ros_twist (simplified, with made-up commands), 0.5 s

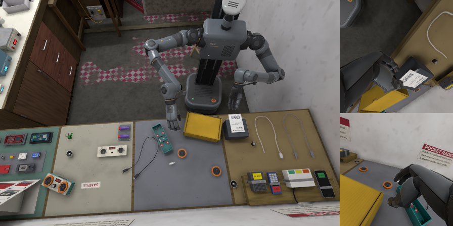R 700 -249 151, 29 37 -88, 96 -10 28, 51, tips 17 13 123, 27 81 125, 6 81 124, -16 81 121. L 532 120 95, 99 -10 -10, 10 -1 100, 26, tips 17 -25 124, 25 -68 125, 6 -68 125, -14 -68 121. Base. Camera 1002 -238 1097, -36 -7 -93, -11 99 -3

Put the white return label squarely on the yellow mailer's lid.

right_twist: {linear: {x: 0.000, y: 0.000, z: 0.000}, angular: {x: 0.00, y: 0.00, z: 0.00}}
right_gripper: {position: 0.051}
right_thumb: {thumb_x: 0.000, thumb_y: 0.000, thumb_z: 0.000}
right_index: {index_x: 0.000, index_y: 0.000, index_z: 0.000}
right_middle: {middle_x: 0.000, middle_y: 0.000, middle_z: 0.000}
right_ring: {ring_x: 0.000, ring_y: 0.000, ring_z: 0.000}
left_twist: {linear: {x: 0.014, y: 0.001, z: -0.007}, angular: {x: -0.03, y: 0.00, z: 0.02}}
left_gripper: {position: 0.026}
left_thumb: {thumb_x: 0.000, thumb_y: 0.000, thumb_z: 0.000}
left_index: {index_x: 0.000, index_y: 0.000, index_z: 0.000}
left_middle: {middle_x: 0.000, middle_y: 0.000, middle_z: 0.000}
left_ring: {ring_x: 0.000, ring_y: 0.000, ring_z: 0.000}
cmd_vel: {linear: {x: 0.000, y: 0.000}, angular: {z: 0.000}}
